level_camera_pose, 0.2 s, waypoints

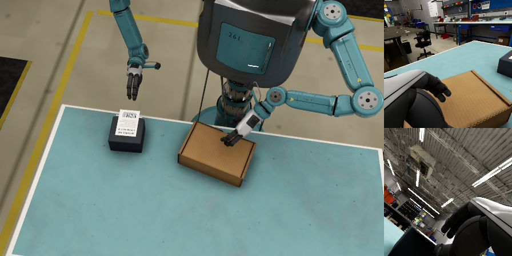R -160 1272 919, -5 49 -87, -9 -87 -48, 22, tips 15 28 124, 21 65 125, 4 65 125. L 197 1248 759, -50 84 22, 39 -1 92, 68, tips 16 -4 124, 21 -87 125, 4 -86 125. Base. Camera 1365, 4 85 52, 100 -5 0
R460818480495549413491413452022t500500500i500500500m500500500 L549812440450584522539499592068t500500500i500500500m500500500 B500500500

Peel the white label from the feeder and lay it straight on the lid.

R458820477494550414496413450022 L549812440450584521539500592068t499499500i500499500m500498500
